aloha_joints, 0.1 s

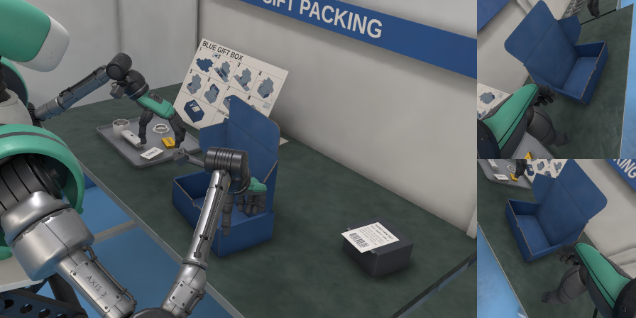R joints 33 52 -17 125 63 -83 8, 457 -194 168, 0 0 -100, 82 58 0, 76, tips 15 1 124, 21 92 126, 4 93 125, -12 93 122, -27 91 109. L joints 29 44 -11 126 57 -89 4, 457 191 169, 0 0 -100, -83 56 0, 75, tips 15 -2 124, 21 -92 125, 4 -92 125, -12 -92 121, -28 -93 108. Torso joints 250. Base. Camera -36 -930 817, 48 72 -49, 85 -52 6
[0.506, 0.769, -0.191, 2.197, 0.999, -1.559, 0.078, 0.78, 0.015, -0.002, 0.124, 0.021, -0.092, 0.125, 0.004, -0.092, 0.125, -0.012, -0.092, 0.121, -0.028, -0.093, 0.108, 0.572, 0.912, -0.302, 2.190, 1.093, -1.442, 0.137, 0.80, 0.015, 0.001, 0.124, 0.021, 0.092, 0.126, 0.004, 0.093, 0.125, -0.012, 0.093, 0.122, -0.027, 0.091, 0.109, 0.250, 0.000, 0.000, 0.000]

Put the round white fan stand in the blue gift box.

[0.493, 0.775, -0.176, 2.201, 1.007, -1.554, 0.072, 0.79, 0.015, -0.002, 0.124, 0.021, -0.092, 0.125, 0.004, -0.092, 0.125, -0.012, -0.092, 0.121, -0.027, -0.093, 0.108, 0.579, 0.908, -0.309, 2.197, 1.086, -1.449, 0.146, 0.80, 0.015, 0.001, 0.124, 0.021, 0.091, 0.125, 0.004, 0.093, 0.125, -0.012, 0.093, 0.122, -0.028, 0.094, 0.107, 0.250, -0.008, 0.018, 0.021]
